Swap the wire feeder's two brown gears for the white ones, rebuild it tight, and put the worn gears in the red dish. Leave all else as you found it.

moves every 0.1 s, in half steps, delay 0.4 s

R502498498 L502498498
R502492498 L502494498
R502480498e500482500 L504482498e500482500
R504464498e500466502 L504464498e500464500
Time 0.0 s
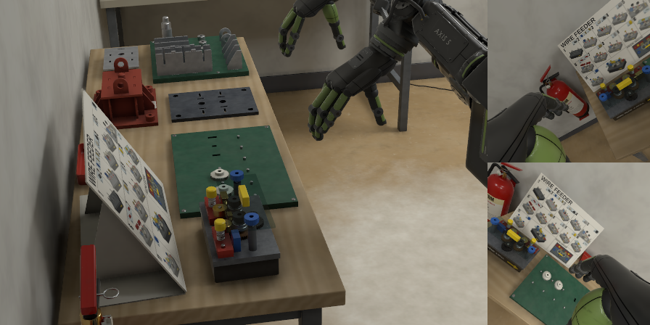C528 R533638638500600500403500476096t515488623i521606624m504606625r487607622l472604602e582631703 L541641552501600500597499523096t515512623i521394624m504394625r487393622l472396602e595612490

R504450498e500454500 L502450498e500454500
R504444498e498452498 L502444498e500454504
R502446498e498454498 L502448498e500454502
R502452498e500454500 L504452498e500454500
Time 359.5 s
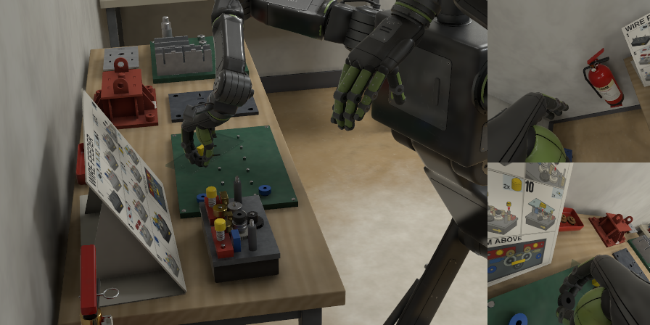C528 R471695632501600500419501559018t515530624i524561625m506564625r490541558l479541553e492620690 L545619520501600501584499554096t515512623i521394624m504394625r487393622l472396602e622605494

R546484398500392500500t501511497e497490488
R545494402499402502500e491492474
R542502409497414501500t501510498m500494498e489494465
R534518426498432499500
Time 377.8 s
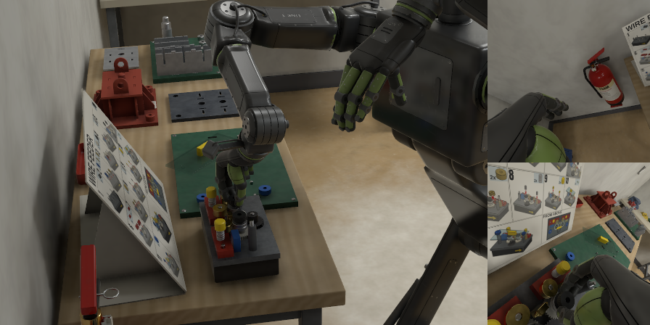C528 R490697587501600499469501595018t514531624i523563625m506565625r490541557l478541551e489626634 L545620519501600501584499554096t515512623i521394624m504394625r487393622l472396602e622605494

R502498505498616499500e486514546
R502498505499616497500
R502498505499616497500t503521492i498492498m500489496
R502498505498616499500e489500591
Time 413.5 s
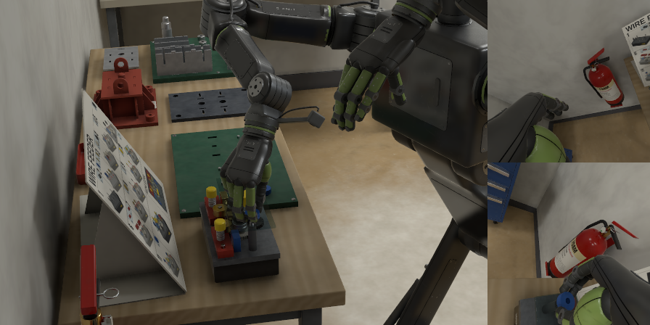C528 R501689560500600500456500410019t515530624i523562625m506564625r490543556l478541551e485624654 L545620520501600501584499554096t515512623i521394624m504394625r487393622l472396602e622605494

Rt501504499r500499502
Rt501506498i500496499m500496498
R501500503500508500500t501508498m500495498r501500500l501500500
R501500503500518500500t501509498i499495499m500494498r500501499l501500499
R502498501501538498500t501513496i499493498m500492497e504492471
R502500501501558498500r499501499
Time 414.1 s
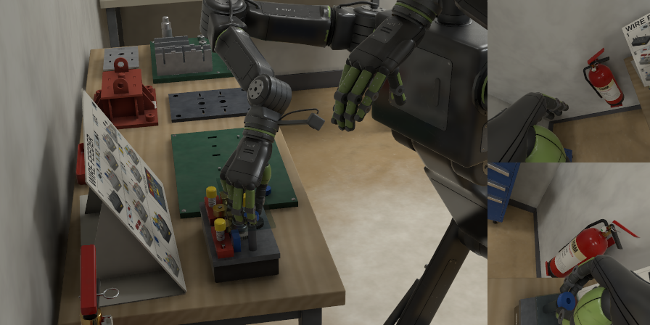C528 R501689560500600500456500410019t515530624i523562625m506565625r490542558l478542552e485624654 L545620520501600501584499554096t515512623i521394624m504394625r487393622l472396602e622605494

R500500500500584500500t502512497i499494498
R500500500500606500500t502511497r500500499
R500498500500614500500m500493498
R499498502500616500500t502510498i499495499
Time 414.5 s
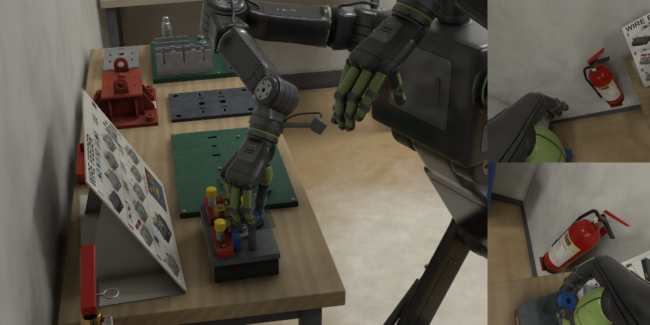C528 R501689560501600500434501425018t514530624i524561625m506565625r490543557l478542551e486623648 L545620520501600501584499554096t515512623i521394624m504394625r487393622l472396602e622605494

R499500502500616500500e541502406
R499500502501616498500t502509498m500494498e548478414
R501498503501616498500t501508498i499496499m500495499e553468423
R501498503498618499500t501506499i499497499m500496499
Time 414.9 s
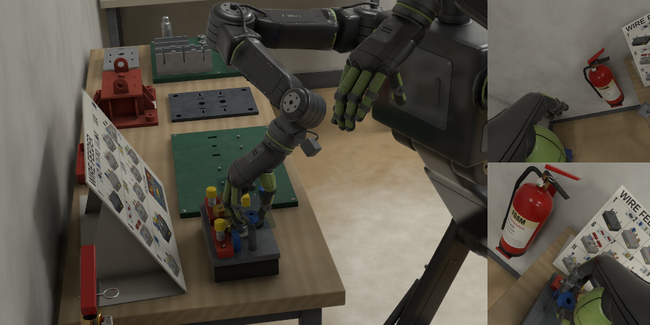C528 R500690560501600500400501495018t515530624i524561625m506565625r490543556l478541551e491625629 L545620520501600501584499554096t515512623i521394624m504394625r487393622l472396602e622605494

R501498503498616499500t501504499i499498499m500497499e522552453
R499500506499616497500t501502499r500500501l500500501e517548466
R501502507501616498500t501501500m500497499r500499503l500499502e522524470
R502500505500616500500t501504499m500496499r500499503l501499503e517514477
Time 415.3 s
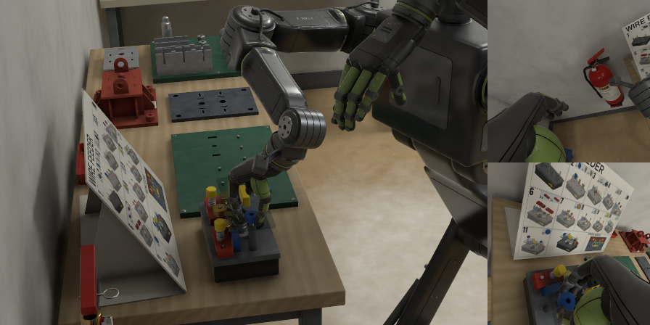C528 R499690560501600499431501572019t515530624i524562625m506565626r490543556l478541551e501621613 L545620520501600501584499554096t515512623i521394624m504394625r487393622l472396602e622605494

R502498505498616499500t501509498i500496499m500495498
R502500505496616498500t501513496i499494498m499493497r500500499l501500500
R502500505497616497500m499493498r500501498l500501498
R502500505499616497500
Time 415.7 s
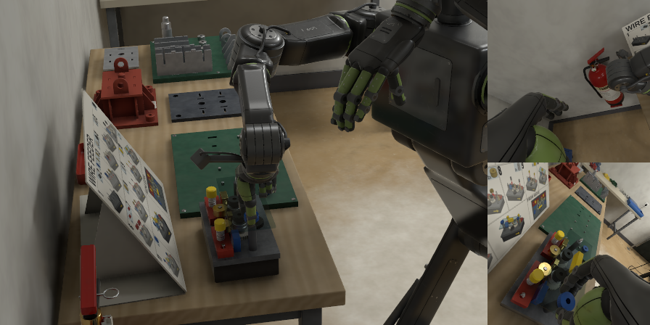C528 R498690560500600499508501600020t516529624i523562625m507565625r490542559l478541553e504628608 L545620520501600501584499554096t515512623i521394624m504394625r487393622l472396602e622605494

R503500503498616499500r500501498e453502573
R503500503498614499500t500513497l500500499
R503498503498616499500
R503498503498616499500
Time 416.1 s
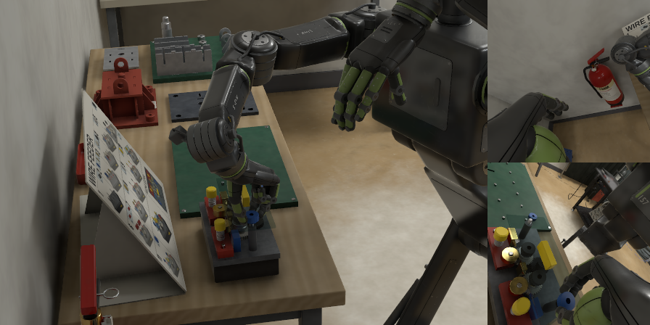C528 R499690561500600498581501559018t516530624i523561625m506564625r490543558l478541552e498632615 L545620520501600501584499554096t515512623i521394624m504394625r487393622l472396602e622605494

R503500503498616499500t500512497
R502500501498614499500t500510497i499496499m500495498
R502498501498606499500t501508498l500501500e494450574
R502498501498598499500t501507498i500497499m500496498
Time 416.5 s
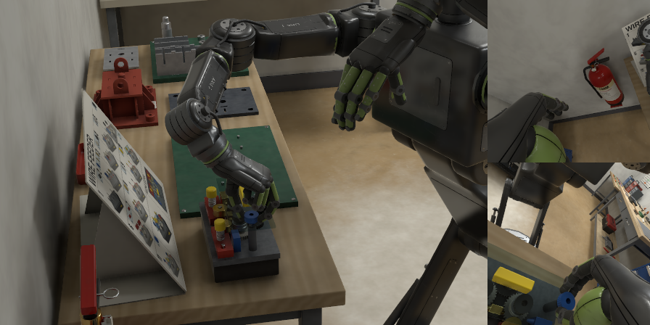C528 R500689561499600499598501478018t515530624i523561625m506564625r490543556l478541551e488630636 L545620520501600501584499554096t515512623i521394624m504394625r487393622l472396602e622605494

R502498501496572498500t501506498
R501498503498534499500
Rt501509498i499496499m500494498
Rt502513497i499494499m500492498
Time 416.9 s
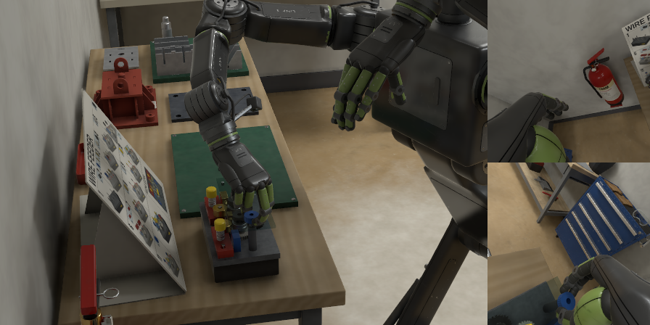C528 R500689561499600500553501415019t515530624i523561625m506565625r490543556l478542551e486620652 L545620520501600501584499554096t515512623i521394624m504394625r487393622l472396602e622605494

Rt502515496i499493498m500491497
R499498502499494502500t501507498i499497499m500496499
R499498502499486502500t500499500i500501500m500501500
R499498502500462500500t500497500i500503500m500503500
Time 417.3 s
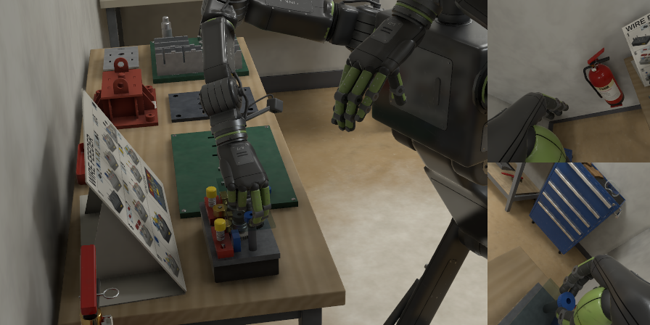C528 R500690561500600500540500408018t515530624i524561625m506565625r490543556l478542551e487616653 L545620520501600501584499554096t515512623i521394624m504394625r487393622l472396602e622605494

R498498504500430500500t499495500i500504500m500505500
R498500504500406500500
R499500502502392501500m500502500
R500498500501386503500
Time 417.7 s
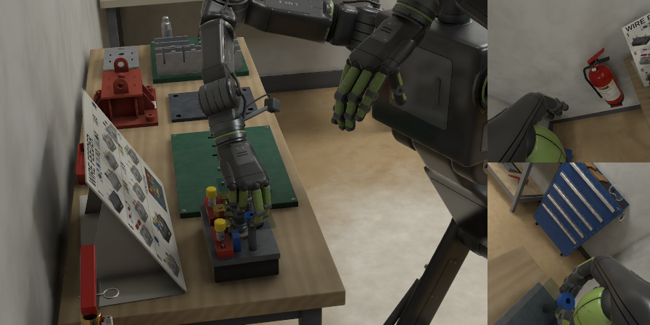C528 R500689561499600500552500414021t516528624i524563625m506566625r490543556l478542551e486620653 L545620520501600501584499554096t515512623i521394624m504394625r487393622l472396602e622605494

R502498501499384502500
R502498501502384501500i500502500r500499502l500499502
R502498501501384503500i500503500l501498502
R502498501501386503500r500497504l500499502
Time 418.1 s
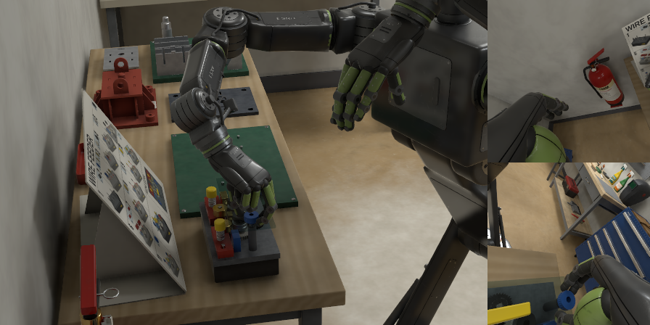C528 R499689561499600498596500473029t515524624i524566625m506570625r490543556l478542551e487630637 L545620520501600501584499554096t515512623i521394624m504394625r487393622l472396602e622605494

R499498502503386503500i500502500r500498506l501498503
R499498502503384503500l501498503
R499496502502386505500r500500504l501498503e535476460
R499496502500384504500l501499503
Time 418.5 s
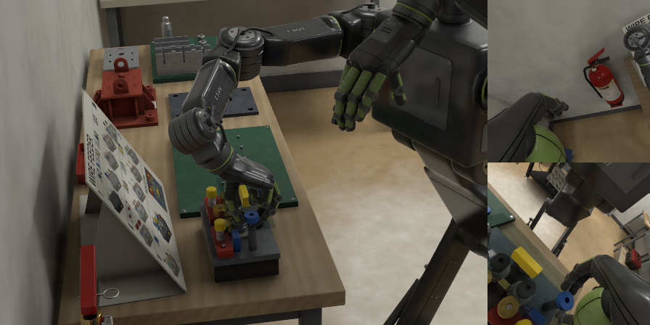C528 R499690560501600497584501554030t515524624i524568625m506570625r490541559l478541553e497633616 L545620519501600501584499554096t515512623i521394624m504394625r487393622l472396602e622605494

R499498502501384503500r500500502l500500502e505480498
R501500503501384503500e488496517
R502498501499386502500l500500501
R502496501499386502500l500500501e485458529
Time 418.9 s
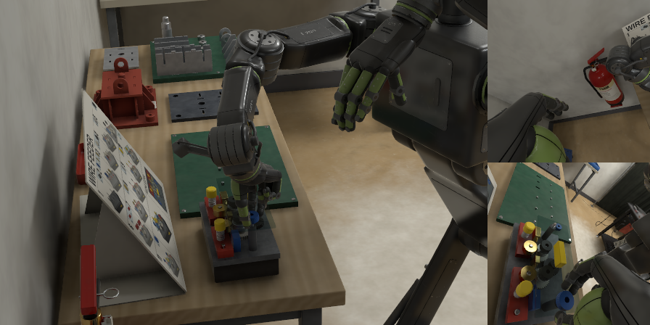C528 R499690560501600498515502599031t515524624i524569625m506570625r490540565l479538557e504628608 L545620520501600501584499554096t515512623i521394624m504394625r487393622l472396602e622605494

R502496501501386503500
R504498502502386501500l500501501
R503498503502386501500
R503496503500388500500
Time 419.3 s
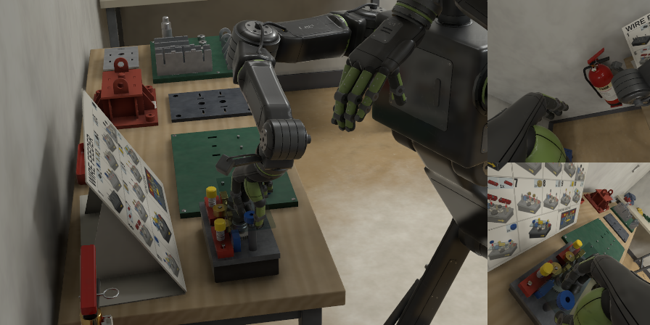C528 R499690560501600499435502576031t515524624i524569625m506570625r490540566l479538559e500623613 L545620520501600501584499554096t515512623i521394624m504394625r487393622l472396602e622605494

R503498503500388500500
R502498505500386500500
R502498505500386500500
R502498505500390500500e477502594
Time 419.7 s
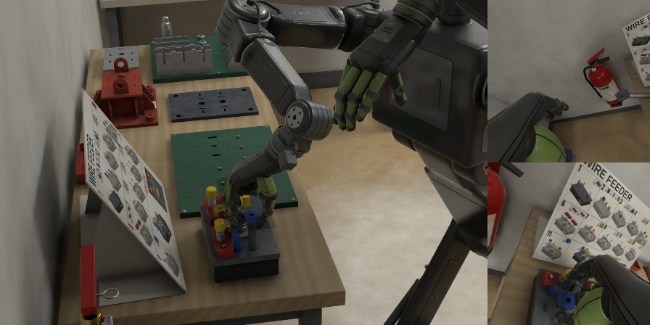C528 R500690560501600500400501501031t515524624i524569625m506570625r490540566l479539560e494616626 L545620520501600501584499554096t515512623i521394624m504394625r487393622l472396602e622605494

R502498505500400500500
R500498504498410499500
R497498501498438499500
R497496501496474498500
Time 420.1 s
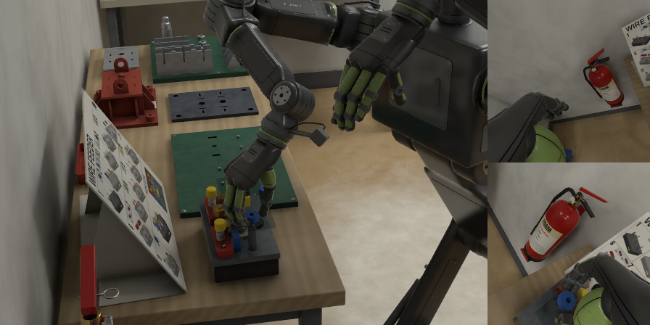C528 R501690560500600502433501426031t515524624i524569625m506570625r490540566l479539560e488616645 L545620520501600501584499554096t515512623i521394624m504394625r487393622l472396602e622605494

hold
hold
R501500503501504498500t500502500i500499500m500497500
R501500503501510498500t500504500i500496500m500495500
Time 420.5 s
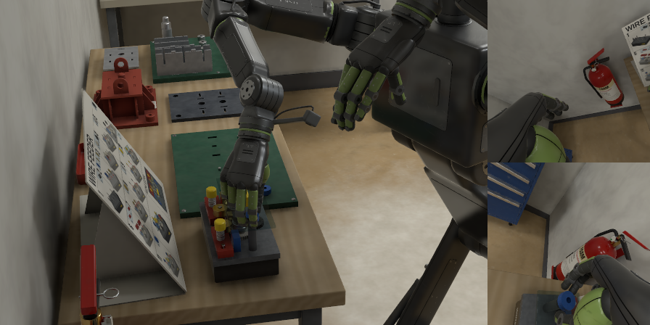C528 R501690560500600500472500404031t515524624i524569625m506570625r490540566l479539560e487616654 L545620520501600501584499554096t515512623i521394624m504394625r487393622l472396602e622605494

R500498500500520500500t500504500m500495500
R502498501500530500500t500504500i500496500m500496500
R502498501500550500500t501503499i500499500m500497499
R501498503500570500500t502516495i499494498m500491496r500501498l500500498e509492449
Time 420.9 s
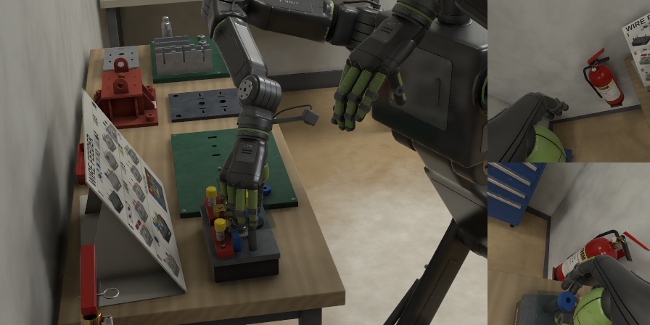C528 R501690561501600500469500405027t515526624i524568625m506567625r490540566l479539560e487617654 L545620520501600501584499554096t515512623i521394624m504394625r487393622l472396602e622605494

R502500501501590498500t503528489i498488496m499485493r500500497l501500497
R500498500501606498500t503530487i498486495m499482492r500500497
R500498500500616500500t503530488i498486496m499481492r500500497l501501497
R497498501502616501500r500500497e537502399
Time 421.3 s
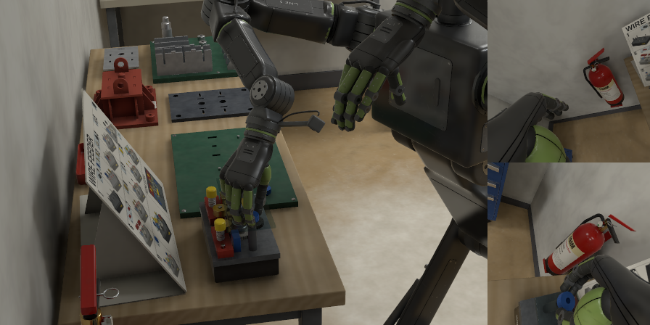C528 R500690560501600500438501422020t515530623i523564625m507566626r490540565l478539559e488616648 L545620520501600501584499554096t515512623i521394624m504394625r487393622l472396602e622605494

R499498502502616501500t502527489i499489496m499483493r500500497l500500498
R498498504500618500500t502523492i499492497m499486495r500500497l500500498
R498498504501616498500t501517494i499495498m499489496l500500498e535526430
R498498504501614498500t500512496i499497499m499491497r500501497l500501498e535522439
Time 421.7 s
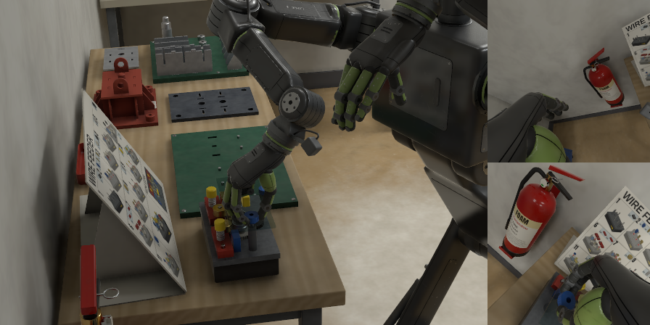C528 R500690560502600500400502491017t516531624i523562625m507565625r490540561l479540555e493616628 L545620520501600501584499554096t515512623i521394624m504394625r487393622l472396602e622605494

R500498504500616500500t499509497i500498499m499493497l500501498e522552453
R499498506500616500500t499508498i500498499
R501500507499616497500t499509497i499497499m500491496r499501499l500501499e517532470
R502500505498616499500t500514496i499495499m500490496e516512479
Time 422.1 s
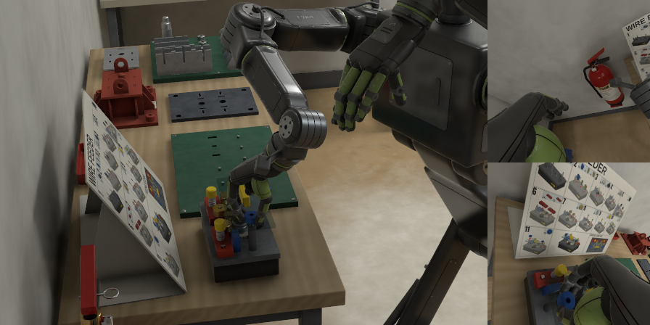C528 R499690560502600500429501570018t516531624i523563625m507565626r490540558l479540553e501620613 L545620520501600501584499554096t515512623i521394624m504394625r487393622l472396602e622605494

R502498505500616500500t501520493i499493498m499488495r499502499
R504498506500614500500t501523492i499491498m499486495
R504500506498614499500m499487495
R504500506498616499500t500522492i499493497e460506552
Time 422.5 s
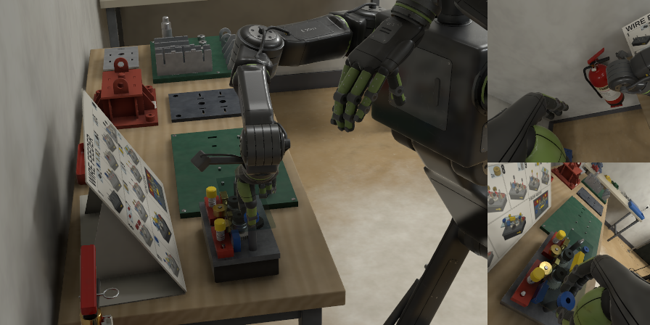C528 R499690560501600499507501600019t515530624i523563624m507565625r490542557l478542551e504628608 L545620520501600501584499554096t515512623i521394624m504394625r487393622l472396602e622605494

R502500505498616499500t499519494i499494498m499489496
R503500503498616499500t499516495i499496499m500491497
R503500503498616499500t499515495i499497499
R503500503498616499500t499514496m500491497
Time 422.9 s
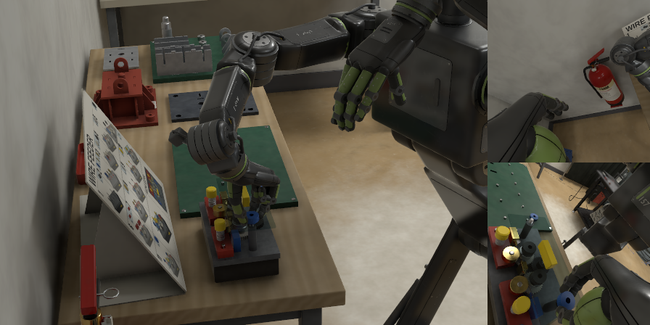C528 R499690561500600499580501560018t516530624i524561624m506564625r490543556l478542551e498632614 L545620520501600501584499554096t515512623i521394624m504394625r487393622l472396602e622605494

R503500503498616499500t499512497i499498499m499492497
R502500501498614499500
R502500501498608499500
R502500501498602499500t500513496i500497499e506430551
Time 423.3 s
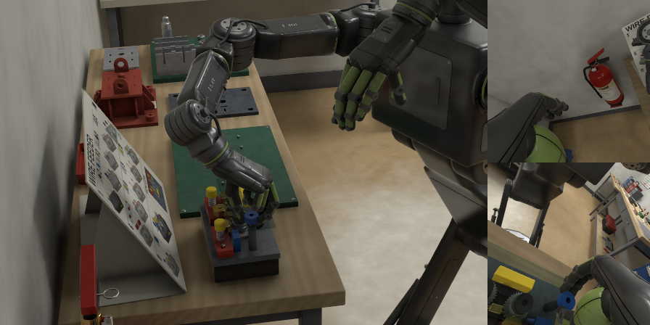C528 R499690561499600499598501479018t515530624i524562624m507565626r490543556l478542551e488630635 L545620520501600501584499554096t515512623i521394624m504394625r487393622l472396602e622605494

R500498500498574499500t500514496i500496499m500491496
R499498502498534499500m500490496
Rt500516495i499494499m500488496
hold
